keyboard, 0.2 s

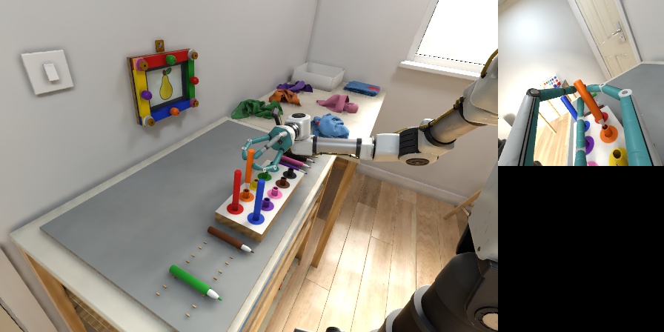R 43 358 567, -55 0 -83, -42 86 28, 20, tips 0 -16 199, 16 9 200, -13 7 199. Base. Camera 529, 5 56 83, 100 -9 0

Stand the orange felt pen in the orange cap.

> a1 f15 x15
